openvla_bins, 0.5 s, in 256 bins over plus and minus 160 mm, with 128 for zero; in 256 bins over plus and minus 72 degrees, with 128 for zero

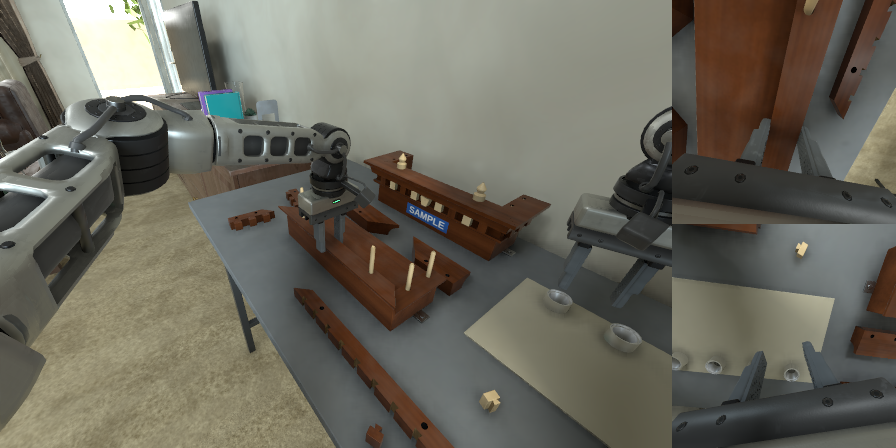R 349 87 390, 0 84 55, -83 -31 46, 48. L -13 37 603, 0 84 54, -81 32 -50, 35. Base. Head 24 33. Camera 1247, 0 -84 -54

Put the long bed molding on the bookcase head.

128 128 128 128 128 128 111 128 137 134 128 128 128 0 128 128 128 128 128
